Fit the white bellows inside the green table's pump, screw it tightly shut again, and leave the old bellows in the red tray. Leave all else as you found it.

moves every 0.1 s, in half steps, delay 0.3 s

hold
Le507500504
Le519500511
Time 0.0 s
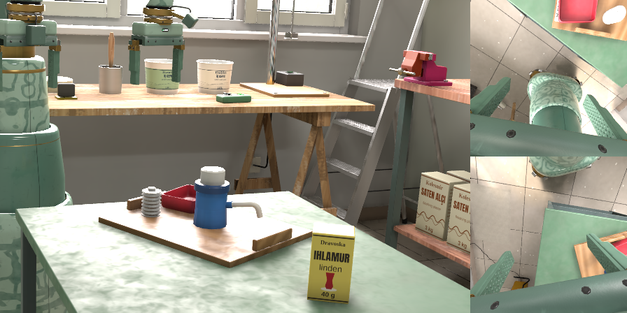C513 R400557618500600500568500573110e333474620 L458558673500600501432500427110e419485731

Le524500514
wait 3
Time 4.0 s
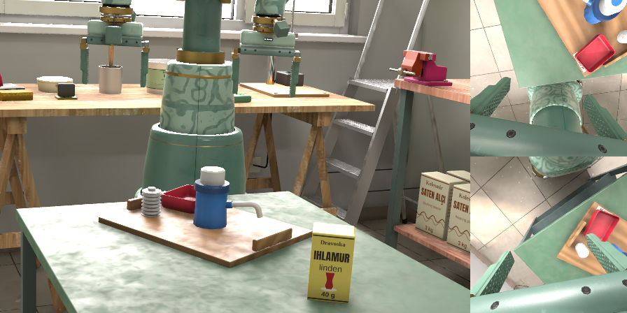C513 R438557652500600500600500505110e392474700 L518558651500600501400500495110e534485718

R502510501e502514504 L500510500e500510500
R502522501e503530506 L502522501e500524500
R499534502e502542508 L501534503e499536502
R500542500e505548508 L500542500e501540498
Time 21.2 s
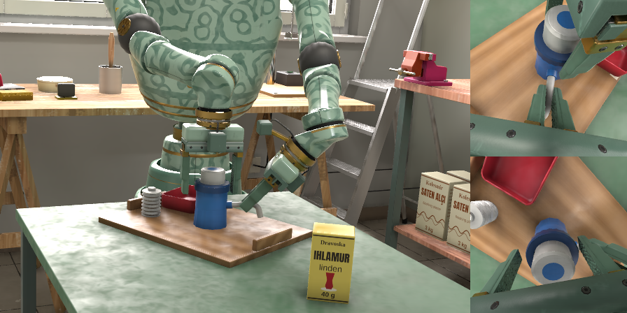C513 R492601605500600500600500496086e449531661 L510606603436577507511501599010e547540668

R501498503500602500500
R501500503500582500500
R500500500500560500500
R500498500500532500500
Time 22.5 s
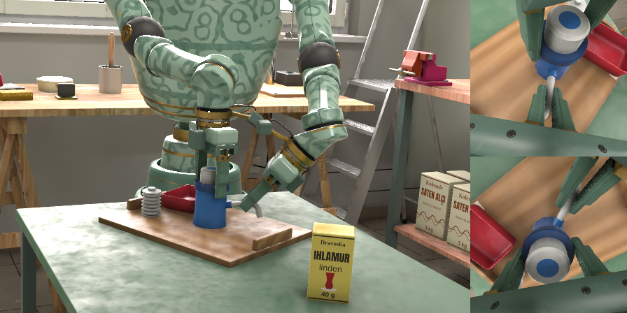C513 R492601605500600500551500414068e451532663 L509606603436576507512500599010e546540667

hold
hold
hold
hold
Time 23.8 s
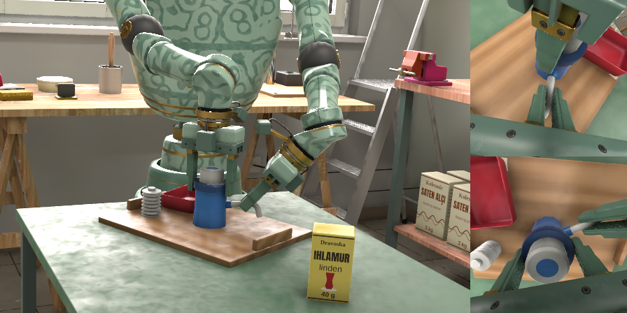C513 R493601605500600500598500481068e450530662 L509606603436577508513501599010e546540667

R496500500500392500500
R494500499500394500500
R491500499500394500500
R491500499500394500500
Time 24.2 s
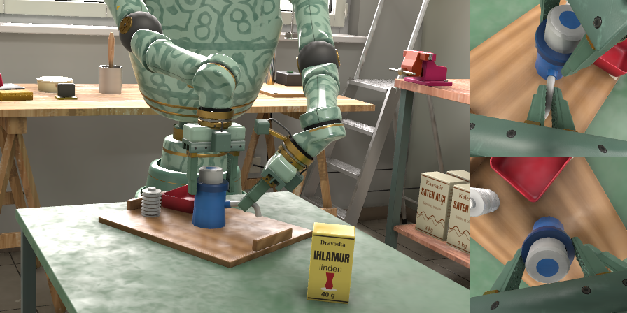C513 R493601605500600500581500559068e450529661 L509606603437577508513500599010e546539667

R491500499500392500500
R492500498500394500500
R492500498500394500500e486498492
R492500498500394500500e486498492
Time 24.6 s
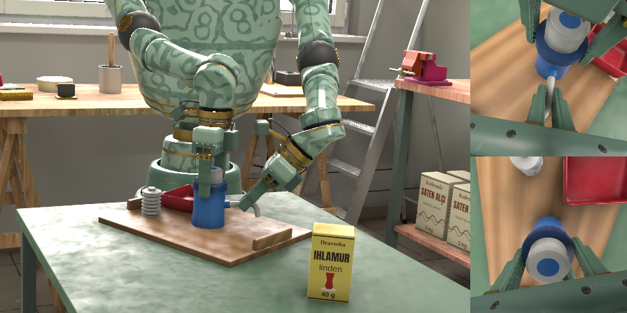C513 R493600606500600500512500599068e449529660 L509606603436577508512500599010e546539667

R492502498499394502500e490498494
R492502498497394501500e489500496
R493502496500394500500e495496497
R493502496500394500500e498498496
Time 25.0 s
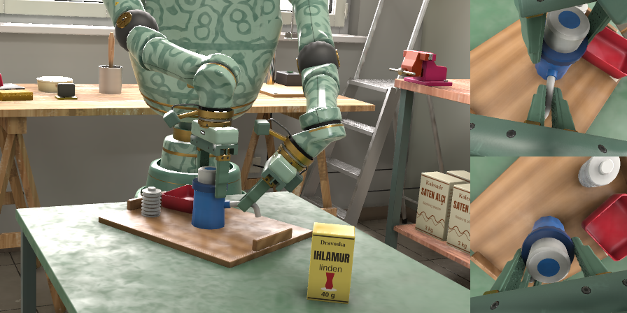C513 R493600606500600500436500577068e447528659 L509606603436577507511500599010e546540667

R495502497499392502500e495500497
R495502497499394502500
R495502497500398500500
R497502498500416500500
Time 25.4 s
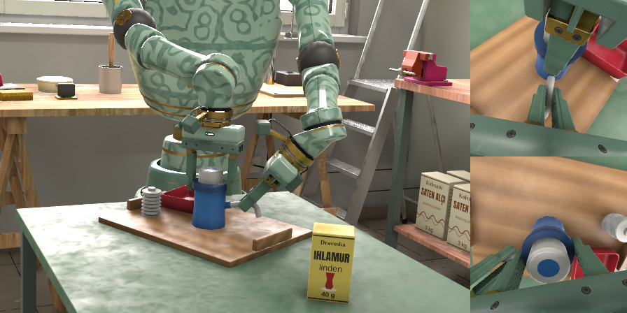C513 R493600606500600500400500507068e447528658 L509606603436577507510500599010e546540668

R497502498500440500500
R496502500500466500500
hold
hold
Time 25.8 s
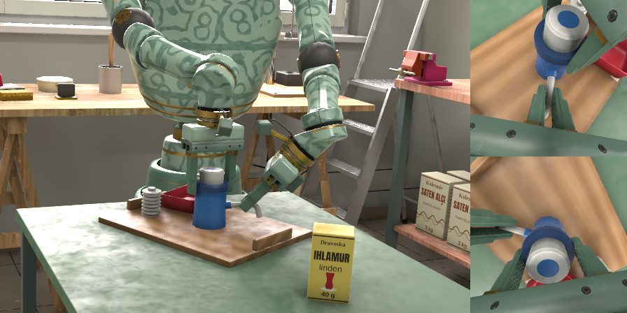C513 R492600605500600500419500442068e446527658 L509606603436576506510500599010e547540668

R498502499499500502510
hold
R500500500
hold
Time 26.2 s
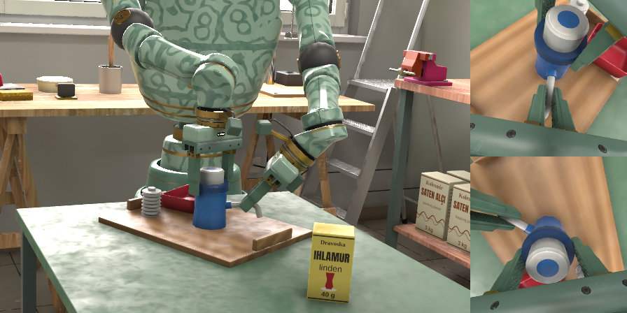C513 R492600605500600500425500434068e446528658 L509606603436577506510500599010e547540668

R499496502
R499492502
R501488503
R502478501
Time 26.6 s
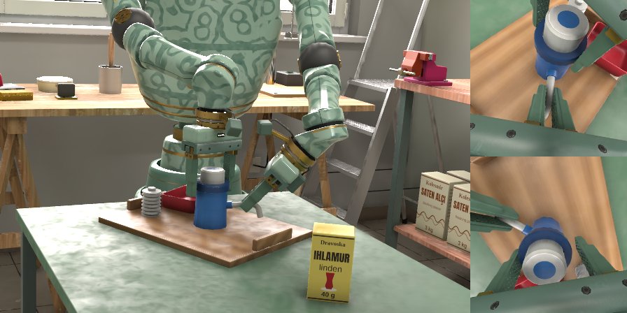C513 R492601605499600500425499434078e446528658 L510606603436576507511501599010e547540668

R500472500
R499476502
R499484502
R500490500
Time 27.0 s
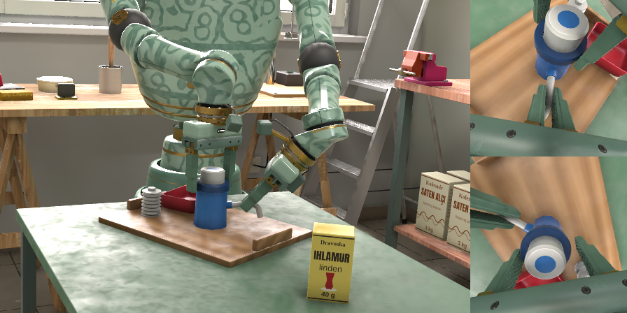C513 R492597605499600500425499434078e444528657 L510606603436576507511500599010e547540668

hold
hold
R501500503501500498461
hold
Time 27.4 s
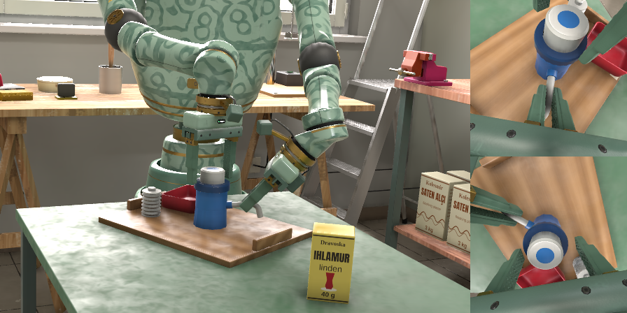C513 R492594605499600500424499434078e443528657 L510606603436576507511500599010e547540668

R499500502500500500500
hold
hold
hold
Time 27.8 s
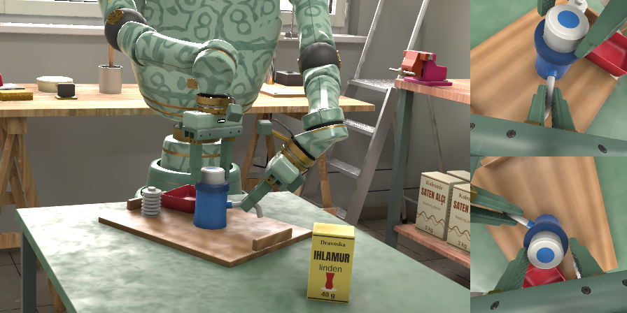C513 R492594605500600500425500434046e443528657 L509606603436577507511500599010e547540668

R497494501
R497484501
R498472499
R498462499
R499458502
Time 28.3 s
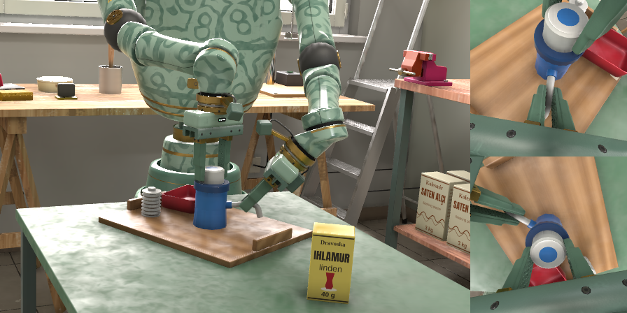C513 R492593606500600500424500434046e442528657 L509606603436576507511501599010e547540668

R499458502
R502468501
R500480500
hold
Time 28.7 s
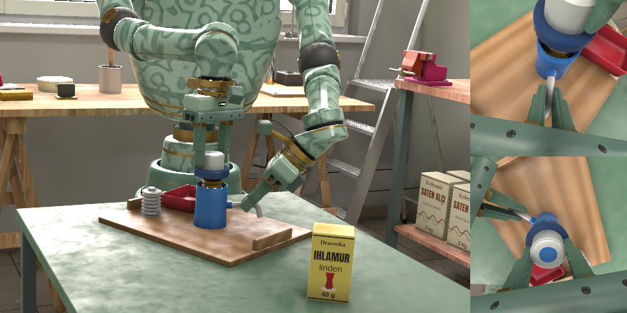C513 R492584605500600500424500435046e440527655 L510606603436576507511501599010e547540668

R499498502
hold
hold
L499500502501500498530
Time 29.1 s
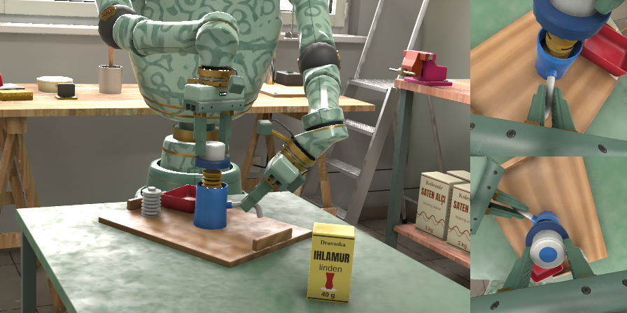C513 R492581605500600500424500435046e440526655 L510606603436576507511501599010e547540668

hold
hold
L500498500
R497498501500502500500 L502496501
R486494504500510500500 L509488501
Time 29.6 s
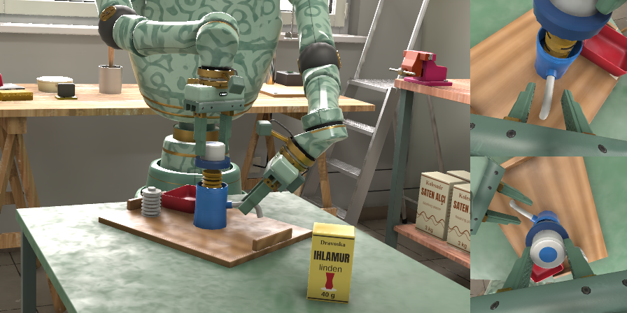C513 R492582605500600500424500435046e440527655 L509606603436577507511500599040e547540668

R472490509500524500500 L517476498
R447488515500544500500 L520460498501498494500
R422488522500560500500e417528507 L516444500502496485500
R409492525503568499500 L494438503503490472500
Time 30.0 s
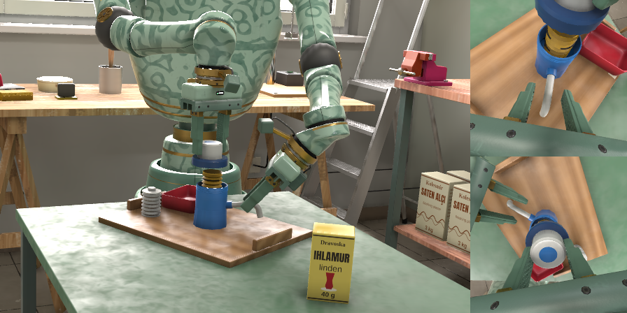C513 R489580606500600500419500442046e436528655 L512604603436577507511500599040e548541668

R403498526503572499500 L468440507503486460535
R401508525502574501500 L449448507501482452500
R405518523502576501500 L439456508500480449500
R415536522502576501500 L433474511502480450500
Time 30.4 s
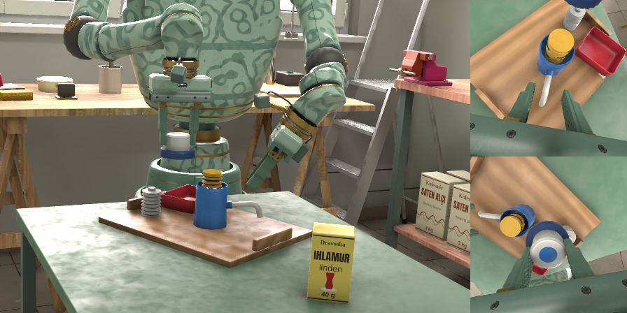C513 R470579610501600499401501489046e416535657 L510591603453588505504496600057e550543671

R421552520502574501500 L434488510500480453500
R424564518502574501500e452532546 L449494507497484466500
R430568517500574500500 L468496507496490479500
R433570519500572500500 L486498504499496490500
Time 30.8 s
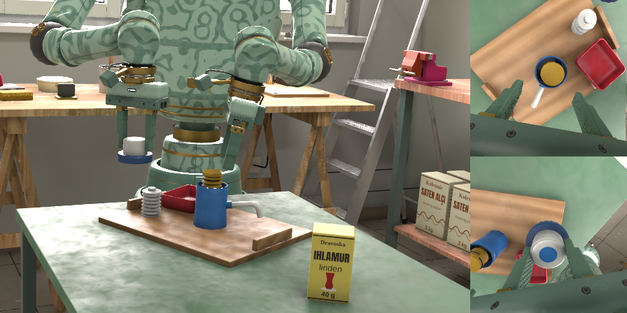C513 R450586615500600500411500545046e399539664 L496585605490599501487498599075e537539667

R434568517500570500500
R441570514500562500500 L499500502500500500500
R456568511500546500500
R473560507499528502500
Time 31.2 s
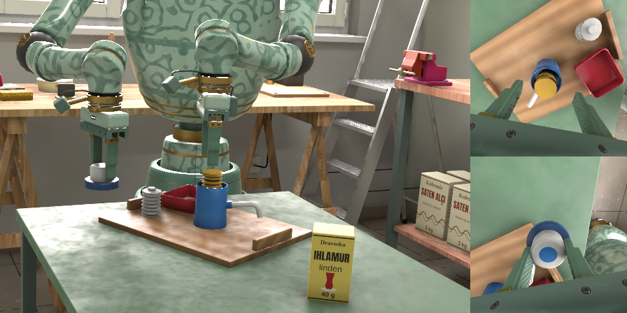C513 R435602618500600500449500586046e390545675 L492585605500600500483500599075e532537665

R489546503499512502500
R496528502
R499514502
hold
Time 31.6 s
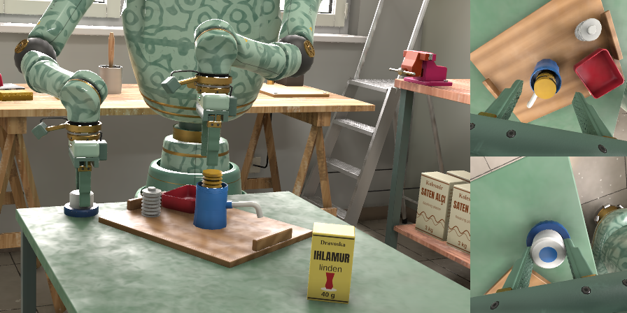C513 R428616620500600500471500596046e390549679 L492584605500600500483500599075e532537665

hold
hold
hold
R501510503 L505500496
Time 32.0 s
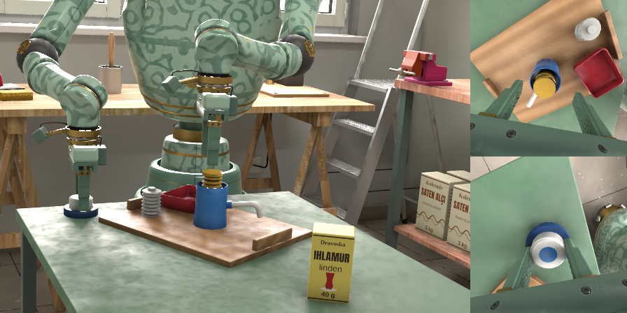C513 R428616620500600500471500596046e390549679 L492585606500600500483500599075e532537665

R501506503 L509504493
R501502503 L509516493
R501500503 L508530495
L505538499
R499498502500500500530 L502540501500500500500
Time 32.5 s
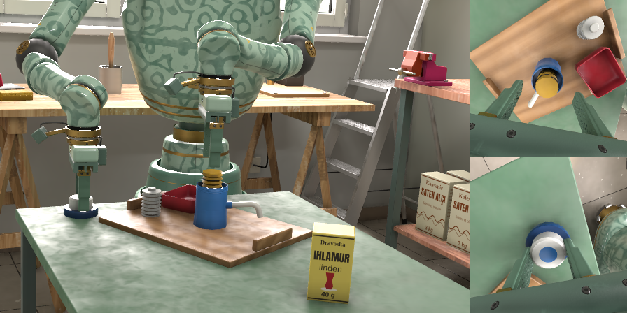C513 R428616620500600500471500596046e390549679 L494586605500600500483500599075e532537665

L499528502
L499514502
R502490501
R502480501 L500502500500500500460
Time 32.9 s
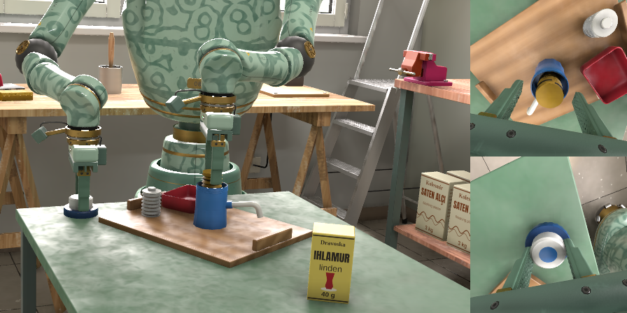C513 R428616620500600500471500596075e390549679 L494594604500600500483500599075e532538666

R500466500 L500500500500500500460
R500456500 L500498500500500500463
R502462501
R501476503
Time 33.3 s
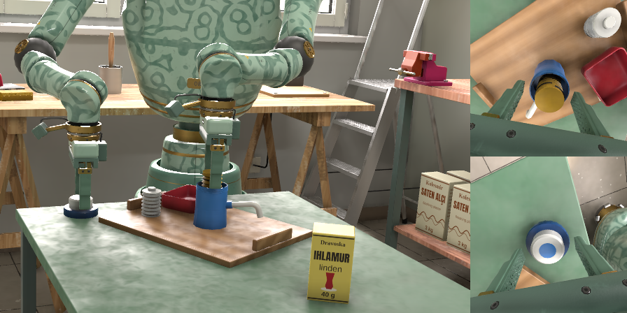C513 R428611620499600500471500596076e388548679 L494595604500600500483500599040e532538666

R499488502
L499498502500500500495
hold
R502500501
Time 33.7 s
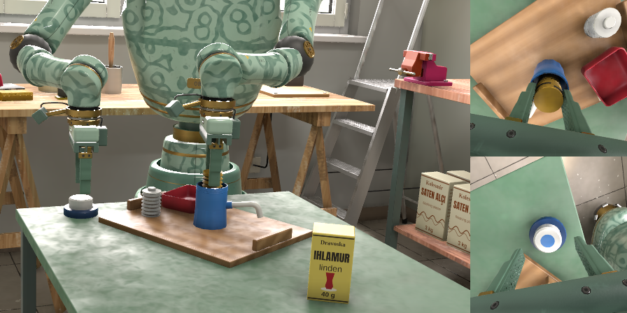C513 R428605620500600500471500596076e386546678 L494595604500600500483500599038e532538666

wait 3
L502488501
L502476501
L500458504500496500500
R502498501500498500500 L496444511500490500500
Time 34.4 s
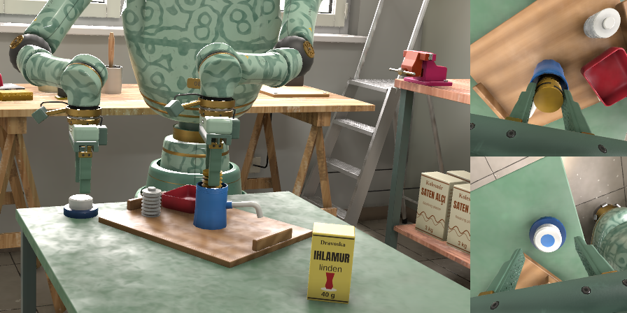C513 R428606620500600500471500596076e387546678 L494594604500600500483500599038e532538666

R512492500500488500500 L489448531500472500500
R527486497500476500500 L482460550502454501500
R549474492500456500500 L477480567502440501500
R570464488500438500500 L473500577503432499500
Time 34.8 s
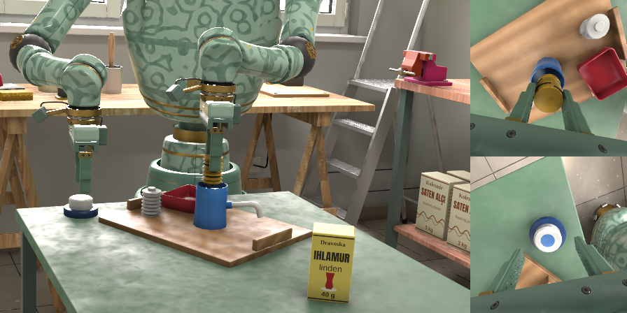C513 R428605620500600500470500595076e387546678 L493585606500600500476500597038e533539667

R582466488500430500500e552494463 L471522576503430499500
R584472487500426500500e560494466 L472538572502428501500
R584486487500426500500 L476550565502430501500
R582500488498432499500 L478554557502436501500
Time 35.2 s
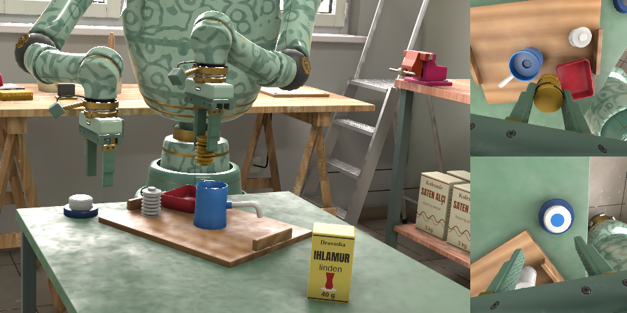C513 R441599618500600500436500577076e395545671 L488582621500600500435500576038e529549678

R559506491498450499500 L486542540500454500500
R536506494500470500500 L492524525500472500500
R517506498500486500500 L495510513500486500500
R504502500498496499500
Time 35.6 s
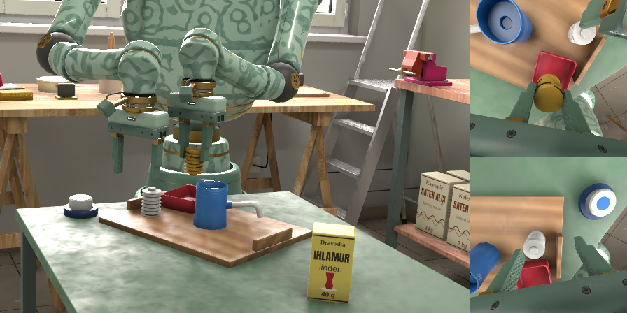C513 R459598615500600500406500534076e409543665 L483593634500600500406500535038e526556689

hold
hold
L500500500
R500500500
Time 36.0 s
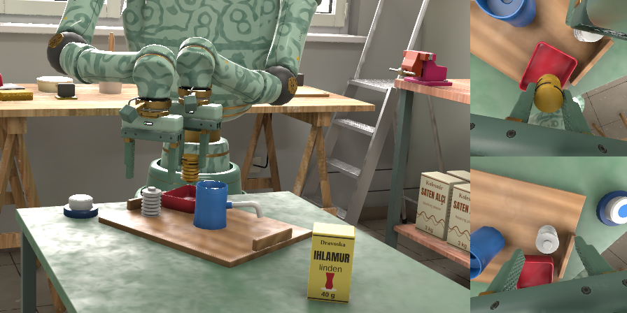C513 R462599615500600500403500524076e410543665 L482595636500600500404500526038e526557691

R502508501 L505500503
R504518505 L509500505
R506530506 L511506504
R504540505501502498500 L510516503
R502540504 L505530503
